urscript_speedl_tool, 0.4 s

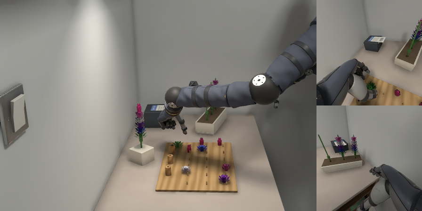R 441 548 1706, -45 86 -22, -49 -3 87, 96, tips 15 -12 123, 21 106 124, 4 106 125, -13 107 122, -28 104 102. L 52 570 1487, 34 90 27, 62 0 -79, 34, tips 15 -13 124, 15 -81 126, 6 -44 74, -10 -40 66, -21 -39 59. Camera 652, -1 30 95, 100 5 0

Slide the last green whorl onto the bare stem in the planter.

speedl(in_tool([0.000, 0.000, 0.000, 0.00, 0.00, 0.00]), a=5) # right
rq_move(0) # right
set_thumb([0.000, 0.000, 0.000]) # right
set_index([0.000, 0.000, 0.000]) # right
set_middle([0.000, 0.000, 0.000]) # right
set_ring([0.000, 0.000, 0.000]) # right
set_little([0.000, 0.000, 0.000]) # right
speedl(in_tool([-0.049, 0.007, 0.050, -0.04, -0.01, 0.04]), a=5) # left
rq_move(165) # left
set_thumb([0.000, 0.000, 0.000]) # left
set_index([0.000, 0.000, 0.000]) # left
set_middle([0.000, 0.000, 0.000]) # left
set_ring([0.000, 0.000, 0.000]) # left
set_little([0.000, 0.000, 0.000]) # left
